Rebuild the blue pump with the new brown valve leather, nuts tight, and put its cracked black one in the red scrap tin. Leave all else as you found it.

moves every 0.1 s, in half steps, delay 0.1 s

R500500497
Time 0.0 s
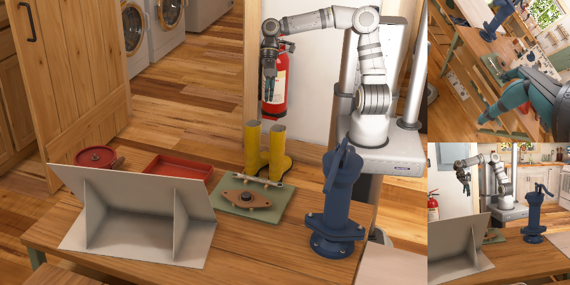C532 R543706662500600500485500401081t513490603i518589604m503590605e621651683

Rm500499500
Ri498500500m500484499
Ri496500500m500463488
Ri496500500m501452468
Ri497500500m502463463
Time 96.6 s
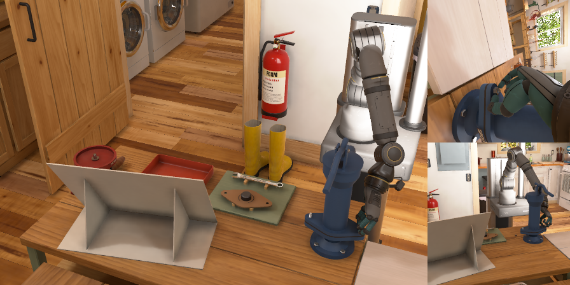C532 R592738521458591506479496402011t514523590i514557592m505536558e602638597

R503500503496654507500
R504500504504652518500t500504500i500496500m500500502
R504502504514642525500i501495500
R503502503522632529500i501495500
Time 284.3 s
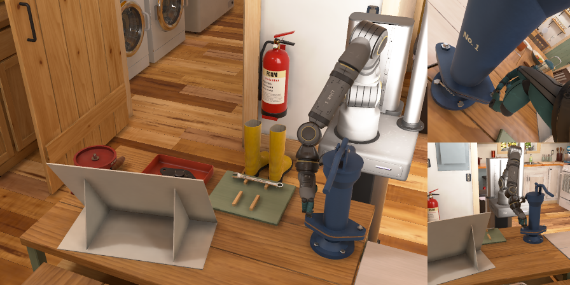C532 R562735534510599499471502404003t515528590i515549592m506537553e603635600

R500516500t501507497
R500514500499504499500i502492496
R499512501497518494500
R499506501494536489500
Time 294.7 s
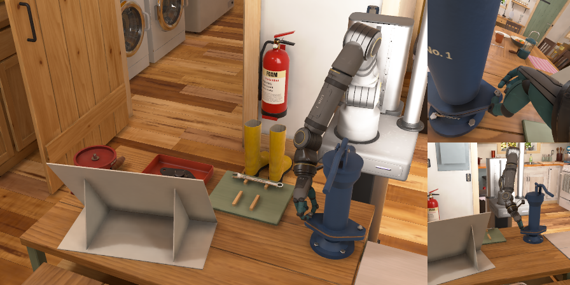C532 R562738533532591473444496418013t513521591i514557592m506536559e599636600

R497502503496346504500t501501500i500499500m499501503
R496502504491346492500t501502500i500498500
R499504504490352479500t500505500i500495500
R499504504491360469500t500500499i500495500
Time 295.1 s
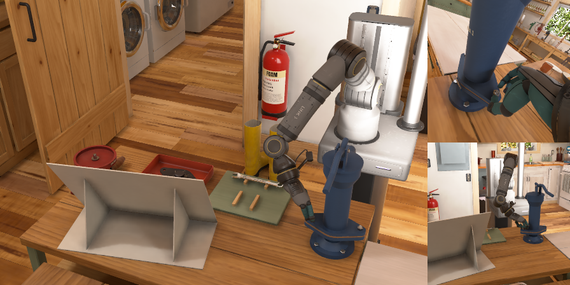C532 R562738533539592500520492402011t514523591i515555592m505537562e588646592

R500504503495382468500i500495500
R501504501500412472500t500499499i500499499
R503502503501444482500t500503499i500497498m500500499
R503502503t501507498i501495497m500500497
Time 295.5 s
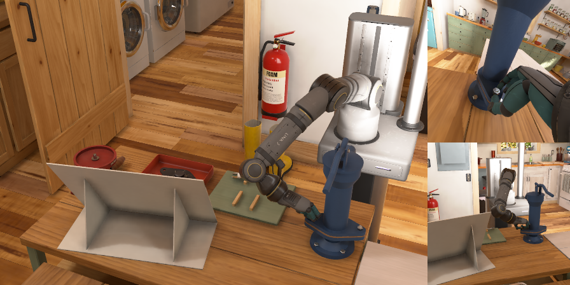C532 R562738534545585526572482433008t514524590i515551591m505537562e575672584

R501500501t501508498i501493497
R500500500499500499500m500500497
R499500501499520504500t500505498m500500497
R499500504499550516500t500506498i501494498
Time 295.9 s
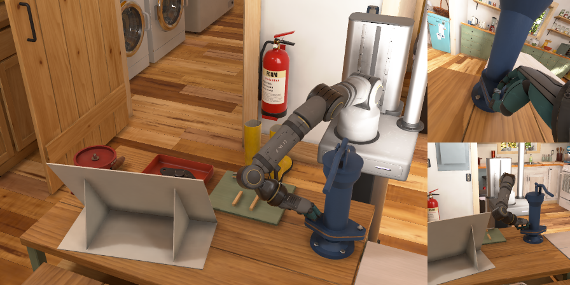C532 R563738534545585528575481436003t515528589i515549590m505537559e574675583

R499498504502580524500m500500497
R499498507505604532500i501493497
R499498507509616531500t501507498m500500498
R500498508512624522500t501507497m500500498
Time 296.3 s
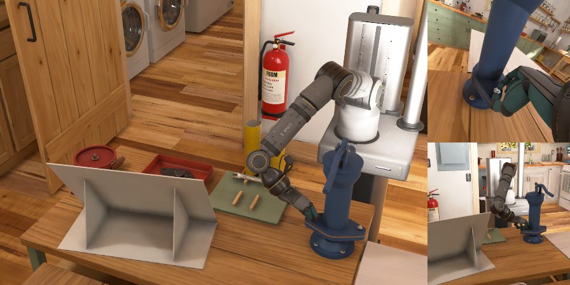C532 R562738533541591507539490408003t514527590i515548591m505537555e582654588

R500500508511628511500
R500500508509630503500
R500500508506630494500t501508496m500501498
R500502508504628484500
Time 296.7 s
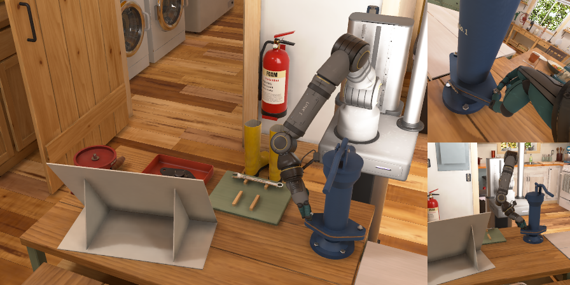C532 R562738533535593488481494402004t514526590i515548591m505537554e591642595

R502502507498626473500
R502502507493624468500e557476511
R503502506487614468500
R503502503490582476500
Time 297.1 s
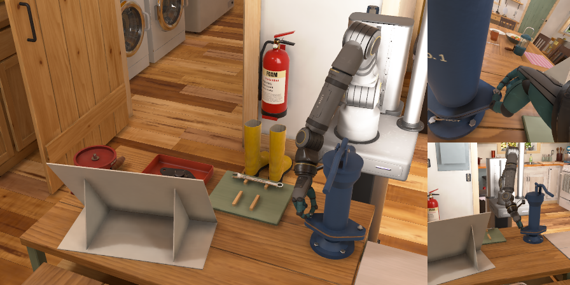C532 R562738534530587461420501440004t513527590i515548591m505538552e601635600

hold
R500500500497522494500
Rt502505498i501496498
R499498499499506499500t500501500i500499500
